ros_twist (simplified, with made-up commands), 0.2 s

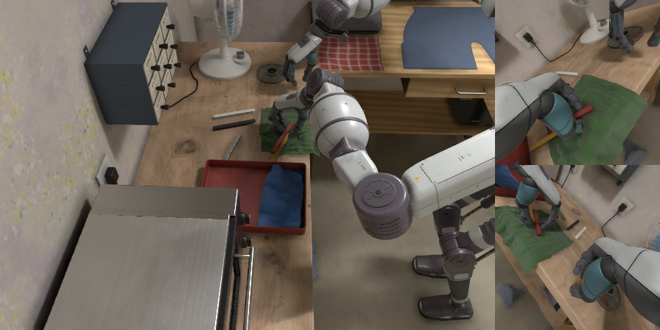R 669 -337 876, 0 -1 -100, 91 42 -1, 24, tips 21 36 153, 30 80 155, 6 81 154. L 699 -110 848, -1 1 -100, -92 39 1, 25, tips 22 -35 153, 30 -81 155, 6 -81 154. Base. Camera 700 984 1855, 9 -67 -74, -100 -9 -4

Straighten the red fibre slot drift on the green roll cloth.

right_twist: {linear: {x: 0.000, y: 0.000, z: 0.000}, angular: {x: 0.00, y: 0.00, z: 0.00}}
right_gripper: {position: 0.024}
right_thumb: {thumb_x: 0.000, thumb_y: 0.000, thumb_z: 0.000}
right_index: {index_x: 0.000, index_y: 0.000, index_z: 0.000}
right_middle: {middle_x: 0.000, middle_y: 0.000, middle_z: 0.000}
left_twist: {linear: {x: 0.000, y: 0.000, z: -0.015}, angular: {x: 0.00, y: 0.00, z: 0.00}}
left_gripper: {position: 0.026}
left_thumb: {thumb_x: 0.000, thumb_y: 0.000, thumb_z: 0.000}
left_index: {index_x: 0.000, index_y: 0.000, index_z: 0.000}
left_middle: {middle_x: 0.000, middle_y: 0.000, middle_z: 0.000}
cmd_vel: {linear: {x: 0.000, y: 0.000}, angular: {z: 0.00}}
